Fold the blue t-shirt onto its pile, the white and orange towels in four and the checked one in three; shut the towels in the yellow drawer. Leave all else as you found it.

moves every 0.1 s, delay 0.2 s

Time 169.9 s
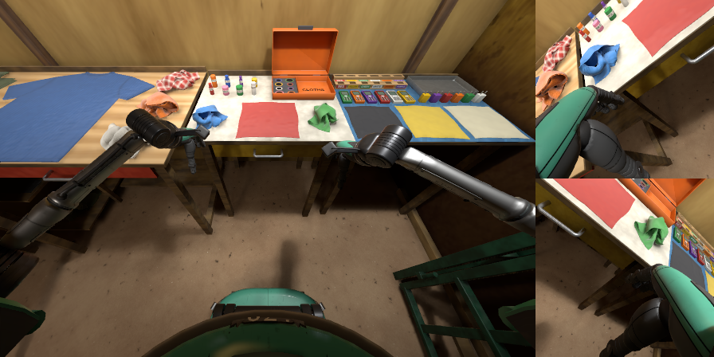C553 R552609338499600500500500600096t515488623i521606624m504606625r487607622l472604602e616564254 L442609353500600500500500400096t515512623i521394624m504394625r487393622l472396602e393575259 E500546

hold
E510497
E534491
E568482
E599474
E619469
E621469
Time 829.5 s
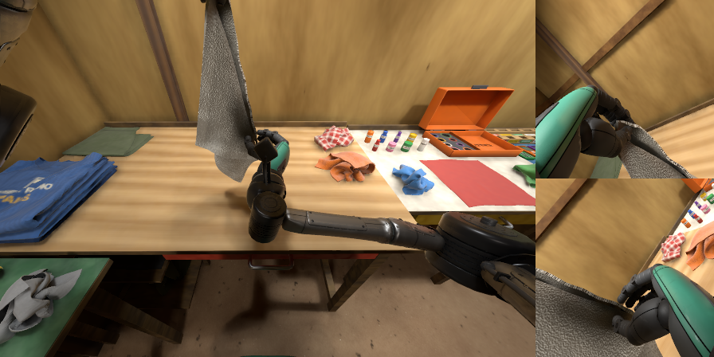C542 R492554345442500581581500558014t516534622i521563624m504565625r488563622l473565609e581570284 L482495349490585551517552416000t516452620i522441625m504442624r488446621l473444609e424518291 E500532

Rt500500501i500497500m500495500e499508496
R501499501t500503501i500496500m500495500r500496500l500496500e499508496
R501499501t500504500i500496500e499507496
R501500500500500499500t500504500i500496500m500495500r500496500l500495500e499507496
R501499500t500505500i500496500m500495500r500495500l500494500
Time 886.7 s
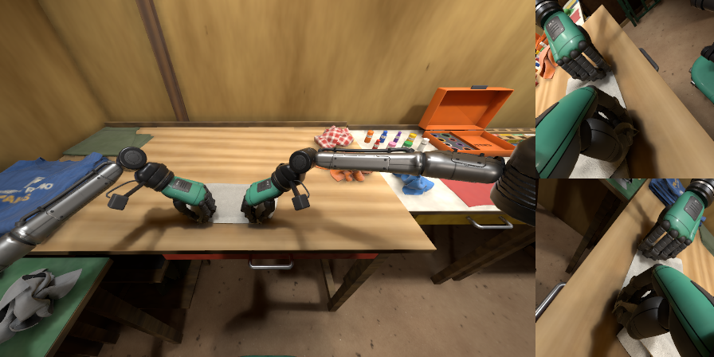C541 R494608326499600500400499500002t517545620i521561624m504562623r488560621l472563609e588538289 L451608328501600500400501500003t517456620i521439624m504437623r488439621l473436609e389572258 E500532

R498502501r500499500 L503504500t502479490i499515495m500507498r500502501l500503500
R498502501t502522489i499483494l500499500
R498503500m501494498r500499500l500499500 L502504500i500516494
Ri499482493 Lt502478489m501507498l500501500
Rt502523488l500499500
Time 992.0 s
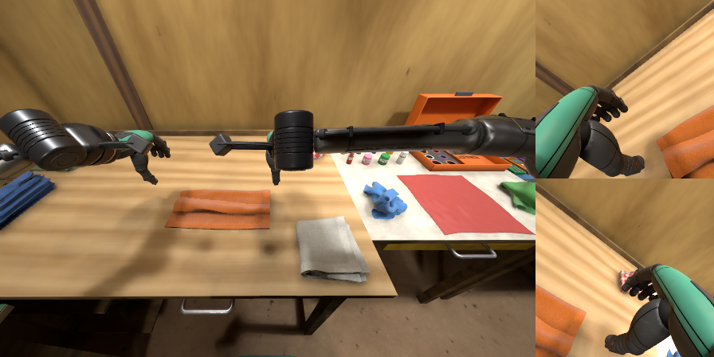C542 R504572338500596527500473596069t514505624i521589626m504589625r487589622l473589609e589526287 L431572341500596526500526404069t515495624i521411625m504411625r487411622l472409609e377556243 E500532

R488518499493500500500l499504499 L508518500493500500500
R488519499493500500500 L508518500493500500500
R488519498493500500500e486506506 L508519500493500500500
R489519498493500500500e487505505 L508519500493500500500
R489519499493500500500e488506505 L508519500493500500500
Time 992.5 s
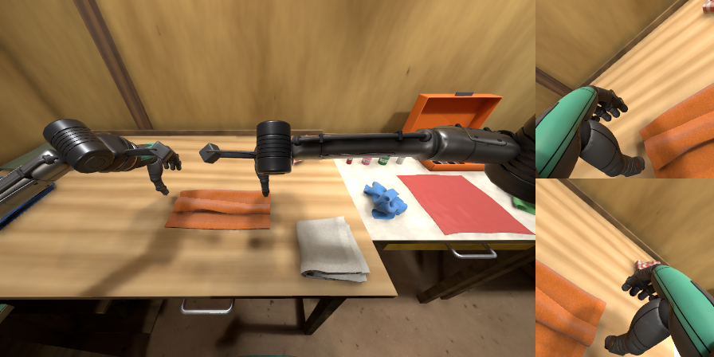C542 R497581337500599515500485599070t514504624i521589626m504589625r487589622l473590609e583531291 L435581341500599514500514401070t515495624i521411625m504411625r487410622l472408608e381563248 E500532

R489519499493500500500 L508519500493500500500
R491520498493500500500 L507519500494500500500
R492519498494500500500 L506519500494500500500
R494520497 L504521498
R496521497 L503521497
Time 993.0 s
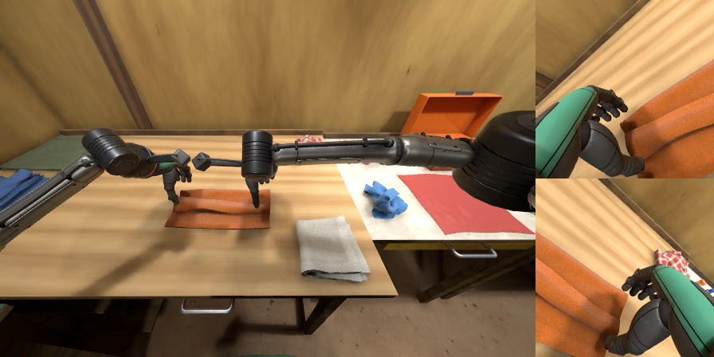C542 R492592335500600501500499600070t514504624i521589626m504589625r487589622l473592608e576534293 L439592340500600501500501400070t515495624i521411625m504411625r487410622l472408608e385568253 E500532

R498520497500500501500 L501519497
R499518497 L501517498
R500513498e498503500 L500513499
R500508499 L500509499
R500503499 L500503499
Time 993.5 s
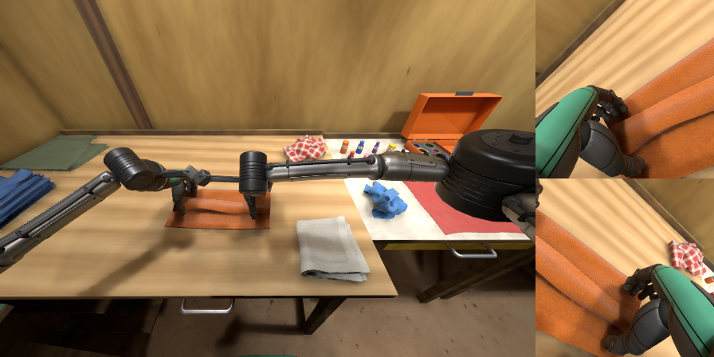C542 R490603334500600498500502600070t514504624i521589626m504589625r487590622l473592608e574540294 L441602339500600498500498400070t515495624i521411625m504411625r487410622l472408608e386571252 E500532

R500501499 L500501499
hold
hold
R500500498 L500500498
R500500496 L500500496
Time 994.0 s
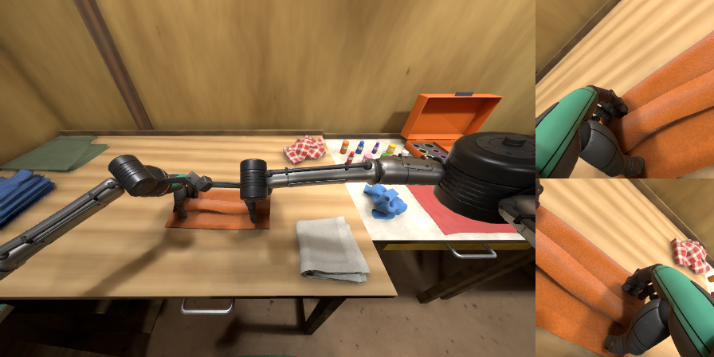C542 R490605333500600498500502600070t514504624i521589626m504589625r487590622l473592608e573540294 L441605339500600498500498400070t515495624i521411625m504411625r487410622l472408608e386572251 E500532

R500500494 L500499493
R500500491 L501499490
R500500489 L501500487
R500501488 L500500486
R500501488 L500500486
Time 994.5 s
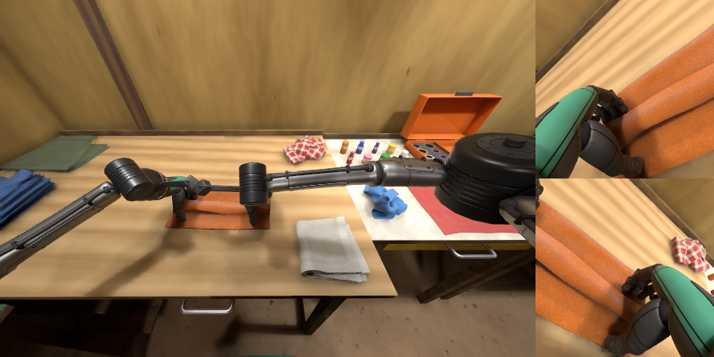C542 R490605330500600498500502600070t514504624i521589626m504589625r487590622l473592608e574541294 L441605336500600498500498400070t515495624i521411625m504411625r487410622l472408608e385571249 E500532

R500501488 L500500486
R500500488 L500500486
R500500488 L500499486
R500500487 L501499486
R500500487 L500500486
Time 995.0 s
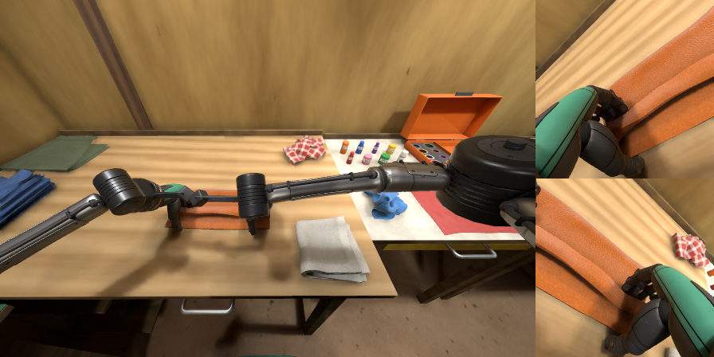C542 R490606324500600498500502600070t514504624i521589626m504589625r487590622l473592608e575541294 L441605328500600498500498400070t515495624i521411625m504411625r487410622l472408608e381568244 E500532

R500500487e499497500 L499500486
R500500487 L500500486
R500500487 L500499486
R500501488 L500500486
R500500489 L500500487
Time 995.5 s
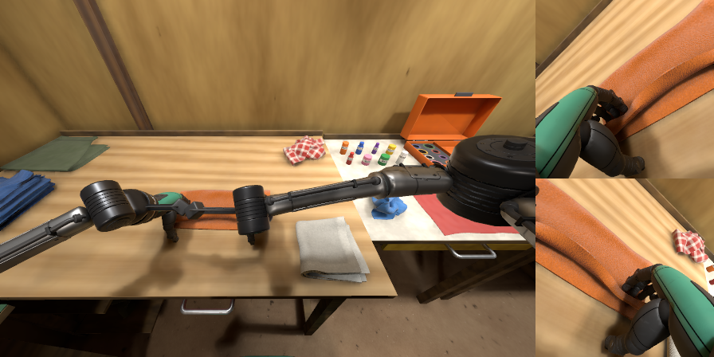C541 R490606317500600498500502600070t514504624i521589626m504589625r487590622l473592608e575541294 L441606321500600498500498400070t515495624i521411625m504411625r487410622l472408608e378563239 E500532

R500500489 L500500489
R500500492 L500500492
R500500495 L501499494
hold
L500500499
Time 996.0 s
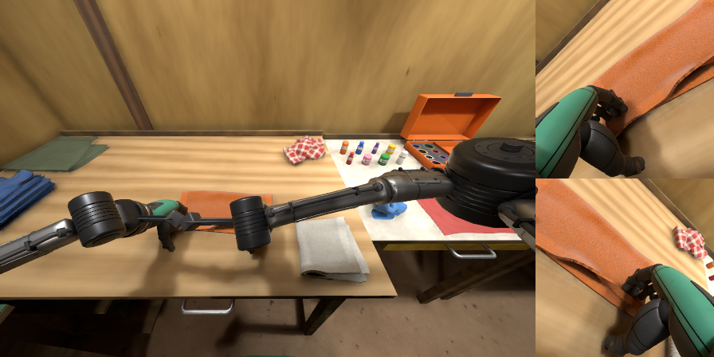C541 R490606312500600498500502600070t514504624i521590626m504589625r487590622l473592608e575542294 L441606315500600498500498400070t515495624i521411625m504411625r487410622l472408608e375557236 E500532

hold
hold
R500496499501500500500 L499496501
R501492498502500500500 L497493502502500500500
R502487498504500500500 L495488504504500500500
R504483498505500500500t501503500i500498500m500497500r500498500l500497501 L493483505505500500500t500498500i500502500m500502500r500502500l500502501
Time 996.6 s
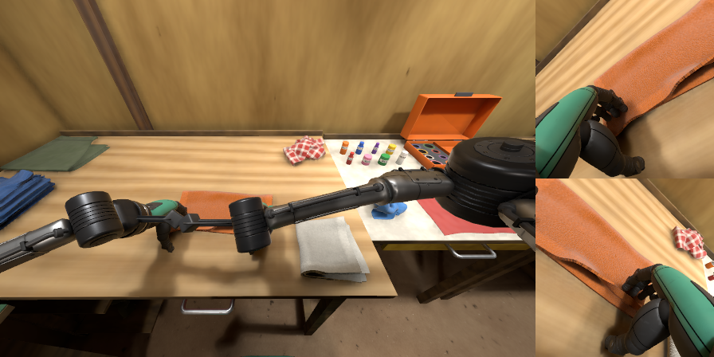C542 R490605312500600499500501600070t514504624i521589626m504589625r487590622l473592608e574542294 L440605315500600499500499400070t515495624i521411625m504411625r487410622l472408608e375556235 E500532

R506480499504497500500t501505500i500496500m500495500r500495500l500495501e508486498 L489481506505501500500t501495500i500503500m500501500l500505501
R508479502504495500500 L485481507504501500500t500498500i500502500m500502500l500502501
R510479505503493500500t500501500i500501500m500499500r500496500l500497500 L482482508503501500500t500495500i500503500m500502500
R511480508502492501500t500507500i500497500m500498500r500499500l500500499 L481483508503501500500t500501500i499500500m500501500
R511480510502491501500t500501500i500499500m500499500l500501500 L480484508504502500500
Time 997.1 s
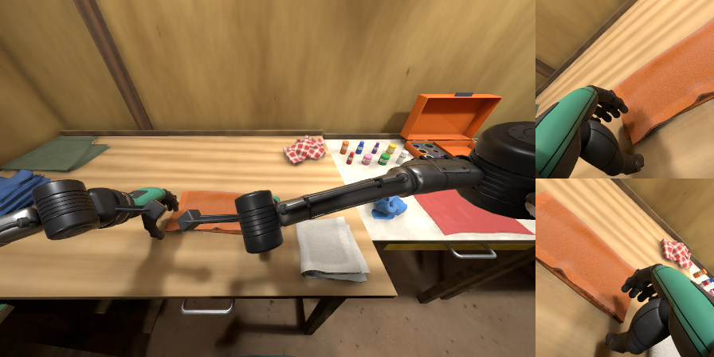C542 R493596312499600507495493600062t515508624i521586626m504585625r487585622l473586610e578537293 L435596318500600507499507400065t515492624i521413625m504412625r487412622l472412609e372544232 E500532

R512481510503491500500t500504500 L479484507504502499500i500499500e505458488
R512480510503492500500t500498500i500499500 L478484507503502499500
R512481510502492501500 L478484507503502500500
R512481510502492501500 L478484508504501500500
R513481510503491501500e520492485 L479485508504501500500
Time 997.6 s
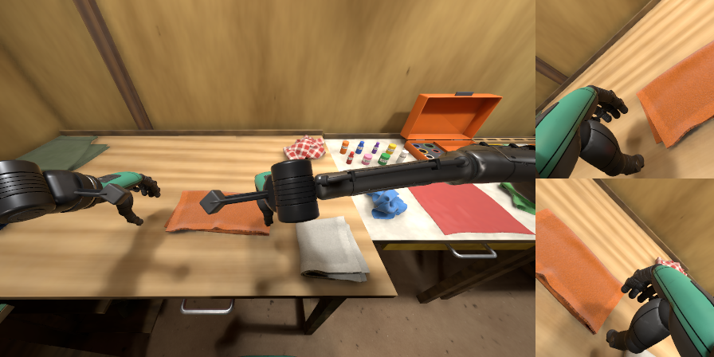C542 R499585317497599511480489597058t515511624i521585626m504584626r487584622l473587609e590532287 L424587323501599513495513401065t515493624i521413625m504413625r487412622l472411609e373522226 E500532

R513481511503491501500e520490484 L479484508503502500500
R512481511502492501500e519494485 L479484507503502500500
R512481511502492500500 L478484508504501500500
R512482510502492500500 L478485508504501500500
R511482509503492501500 L480486507503501499500
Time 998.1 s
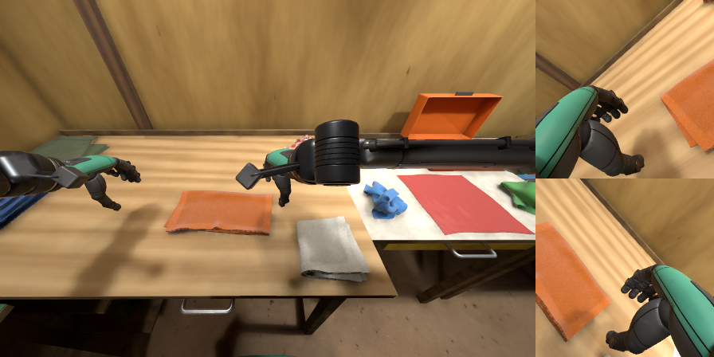C542 R505575323493599515464484592059t515510624i521584626m504584626r487584622l473587609e601528279 L412578327501598519492520402065t515493624i521413625m504413625r487412622l472411609e376511220 E500532

R510484508502493501500 L483487506503501500500
R508488506501495501500 L487490504502501500500
R505493504501497500500 L491494503501501500500
R502497502
R500499501
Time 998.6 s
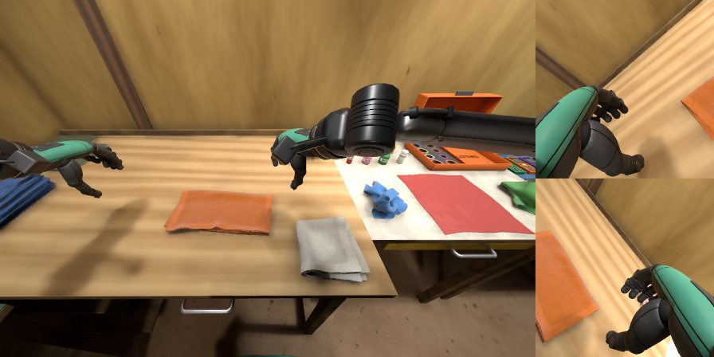C542 R510567328491598517454480586059t515510624i521584626m504584626r487584622l473587609e608527273 L403572331502597524491524403065t515493624i521413625m504413625r487412622l472411609e379506217 E500532

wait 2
L500499500
hold
R498500500500499500500l500499500
R494501500500497500500
R488503501499495500500
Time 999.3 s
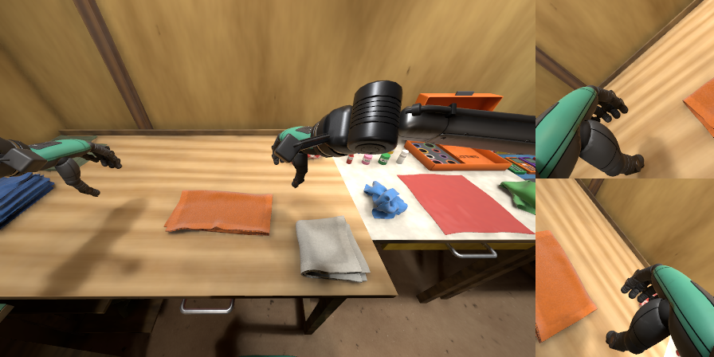C542 R510566328491598518453480586059t515510624i521584626m504584626r487584622l473587609e609527272 L403571331502597524490525404065t515493624i521413625m504413625r487412622l472411609e379506217 E500532

R481505502499492499500
R474507503499489499500e483498515
R470508503499487499500
R469507503499487499500
R469507503499487499500
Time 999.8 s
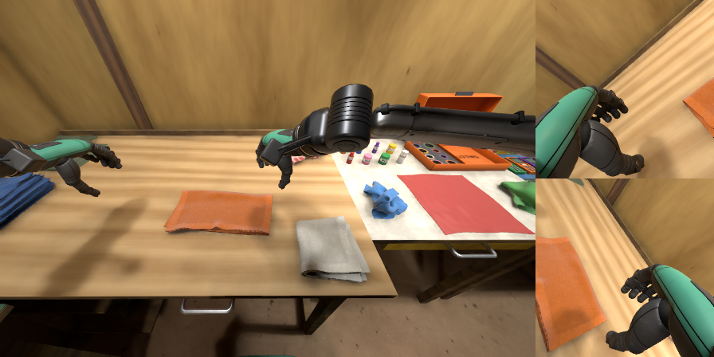C542 R500569329490598514441482579059t515510624i521584626m504584626r487584622l473586609e604527277 L403572331502597524490525404065t515493624i521413625m504413625r487412622l472411609e379506217 E500532

R468508503499487499500
R468508502499487499500
R468508502499486499500e475501514
R469508503499486499500
R469508503499487499500
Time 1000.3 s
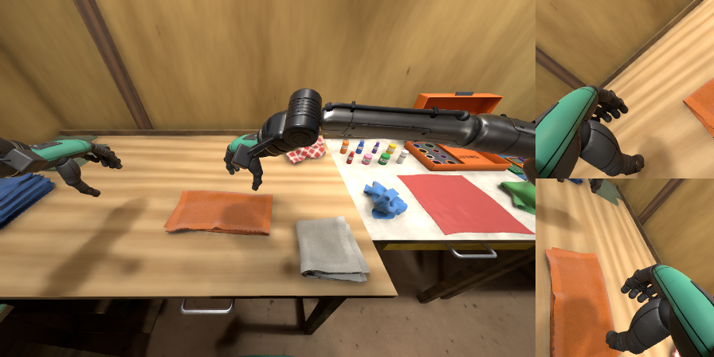C542 R483574330489599509423486562059t515510624i521584626m504584626r487584622l473586609e591529286 L403572331502597524490525404065t515493624i521413625m504413625r487412622l472411609e379506217 E500532

R469509503499487499500
R469509503499487499500
R470511503499487498500
R472513502499488498500
R473516502500489499500
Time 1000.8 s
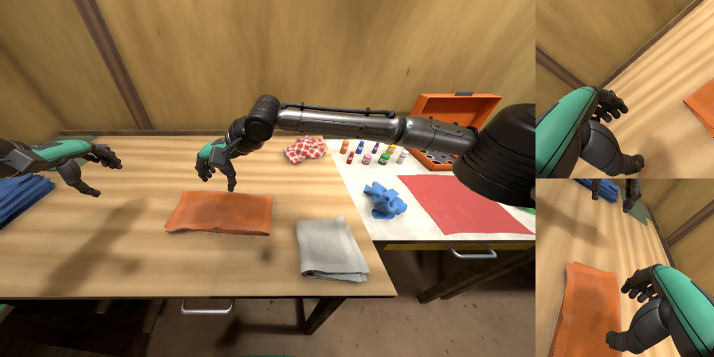C542 R466579332491599504409490541059t515510624i521584626m504584626r487584622l473586609e576532293 L403572331502597524490525404065t515493624i521413625m504413625r487412622l472411609e379506218 E500532

R474519502500490499500e471511504
R475521502500490498500
R476521502500490498500
R476521502500490498500
R477520502500491498500
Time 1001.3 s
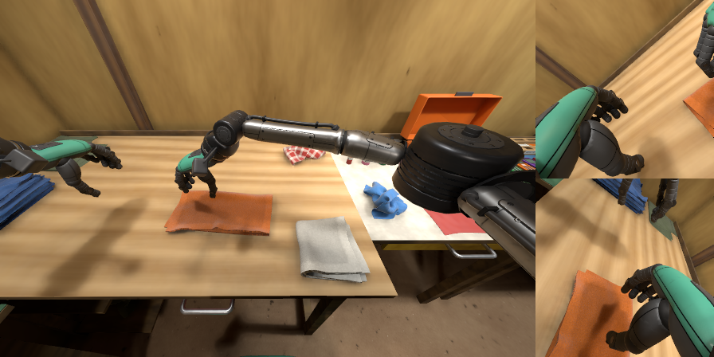C542 R452589333494600501403494522059t515510624i521584626m504584626r487584622l473586609e559538296 L403572331502597524490525404065t515493624i521413625m504413625r487412622l472411609e379506218 E500532

R478519502500492498500
R483515501500493499500
R488510500500495499500
R494505500
R498502500501499500500
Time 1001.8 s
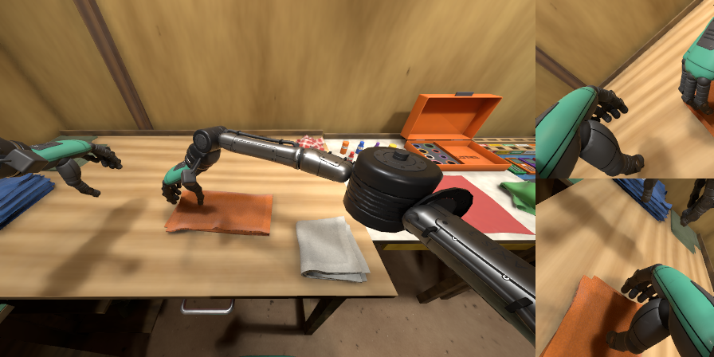C542 R441598334497600500400497506059t515510624i521584626m504584626r487584622l473586609e542546294 L403572331502597524490525404065t515493624i521413625m504413625r487412622l472411609e379506218 E500532

hold
hold
R500501500
R500503500
R499507500
R499509500
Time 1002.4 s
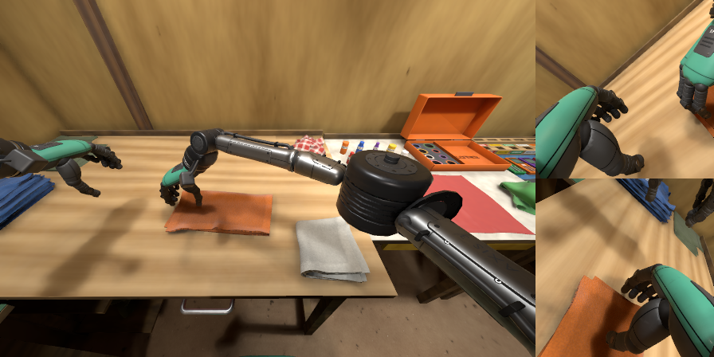C542 R440599334497600501400497505059t515510624i521584626m504584626r487584622l473586609e539547294 L403572331502597524490525404065t515493624i521413625m504413625r487412622l472411609e379506218 E500532

R499511500
R500512500
R500512500
R500510500
R499507500
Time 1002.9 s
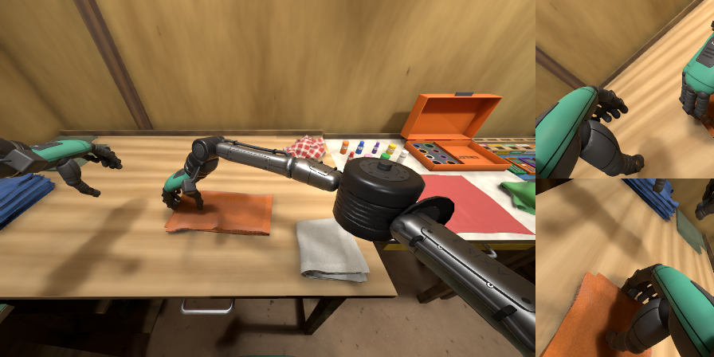C542 R440605334497600500400497505059t515510624i521584626m504584626r487584622l473586609e538550293 L403572331502597524490525404065t515493624i521413625m504413625r487412622l472411609e379506218 E500532

R499505500
Rt500501500
hold
R500503500
hold
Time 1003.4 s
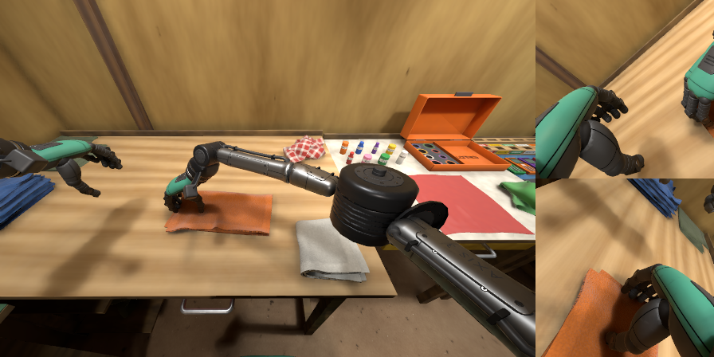C541 R439608334497600501400497505060t515509624i521584626m504583625r487584622l473586609e537552293 L403572331502597524490525404065t515493624i521413625m504413625r487412622l472411609e379506218 E500532

Rt500503500i500498500m500499500r500498500l500498500 L500500500
R501503500t500507500i500497500m500498500r500494500l500494500
R502503500t501515499i500493499m500496499
R503503500t502526497i500487499m500493499r500495500
R503503500t503534492i500482497m500490498r500496500l500497500
R503503500t502525494i500485498m500490499r500494500l500494500
R503502500t501512496m500492499r500493500l500493500e503497501
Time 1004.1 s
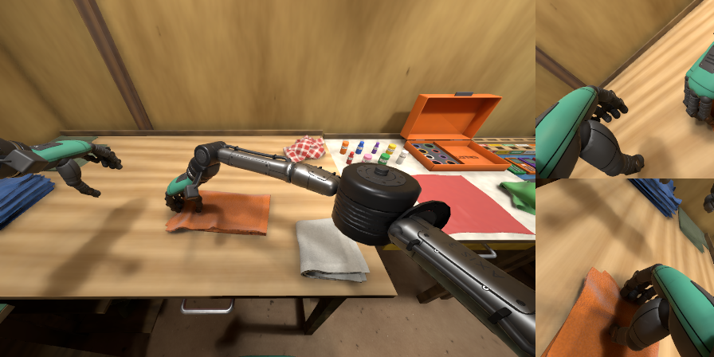C542 R440608334497600501400497505037t516525623i521575625m504578624r487578622l473580609e538552293 L403572331502597524490525404065t515493624i521413625m504413625r487412622l472411609e379506218 E500532

R503501500t499497501i500498500m500497500r500496500l500496500
R503501500t499486504i500504501m500501501r500499500l500500499
R503502499t498480505i500507502m500504502r500502500l500503500
R503502500i500505502m500502502r500500499l500501500
R503502500t499486503i500505502
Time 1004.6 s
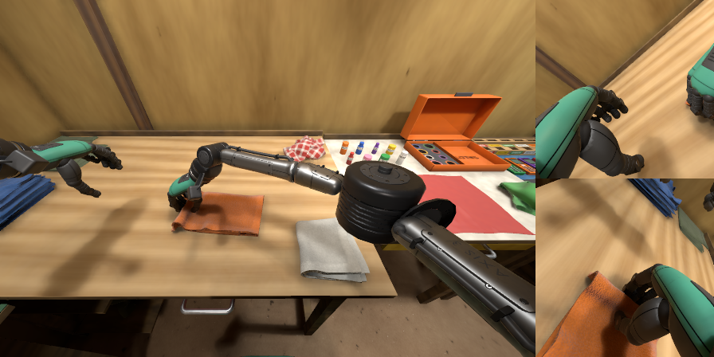C541 R441608334497600501400497505020t516534621i521568624m504571624r487573622l473574609e539551293 L403572331502597524490525404065t515493624i521413625m504413625r487412622l472411609e379506218 E500532

R503502500t499495502i500501501m500499501r500497500l500497500
R504503500t500501501i500499500m500499500r500494500l500493500
R504503500t501509499i500495499m500498500
R504503500t502517496i500490498m500495499r500495500l500495500
R504503500t502524493i500486497m500493498r500497500l500497500
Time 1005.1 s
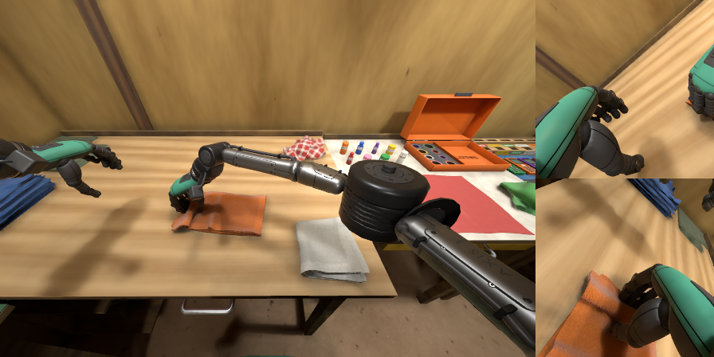C541 R442608334497600501400497505032t515524624i521571626m504572625r487569621l473571609e540551294 L403572331502597524490525404065t515493624i521413625m504413625r487412622l472411609e379506218 E500532

R503503500t502523492i500486496m500492498r500497500l500497500
R503502499t501518493i500488496m500493498r500496500l500497500
R503502499t501514495l500497500
R503502500t501515494i499487496m501495499r500497500l500497500
R504502500m501495499r500497500l500497500
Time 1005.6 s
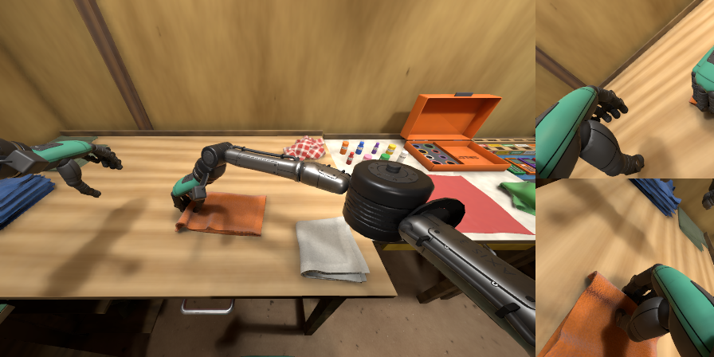C541 R444608334497600501400497505008t517541621i521563624m504565624r487564621l472566609e542551294 L403572331503597524490525404065t515493624i521413625m504413625r487412622l472411609e379506218 E500532

R504502500t502518491i499484495m500493498r500497500
R504502500t502520490i500483494m500493498r500497500l500498500
R504502500t502521490i500482494m500493498
Rm501493498r500498500l500498500
R503502500t502522489i499481494m500492498r500498500
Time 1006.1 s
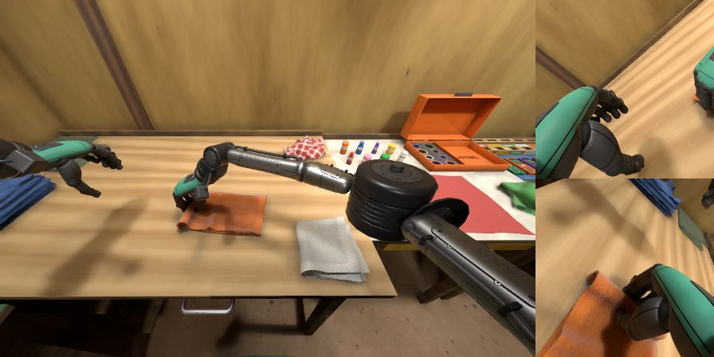C541 R445608334497600501400497505006t517542621i521563625m504563624r487561622l472562609e544551294 L403572331502597524490525404065t515493624i521413625m504413625r487412622l472411609e379506218 E500532

R504502500r500497500l500498500
R504502500t502523488i499480493m500492497
Rm501491497l500498500
Ri500480493r500498500
R502503500t503524488
